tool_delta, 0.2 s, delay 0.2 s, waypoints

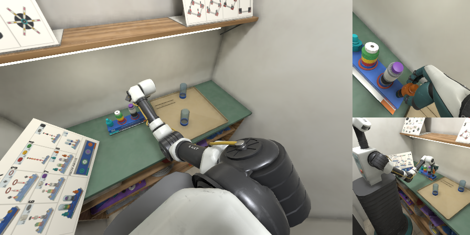R -220 556 555, 0 100 0, -65 0 76, 27, tips 15 24 124, 24 65 126, 6 68 125, -10 43 56, -22 42 51. Base. Head -38 50. Camera 669, 1 77 63, 100 -1 0

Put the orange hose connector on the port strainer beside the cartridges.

R499498500500501501486t501510498i499494499m500497499r500500500l501499501 B500500499 E501500
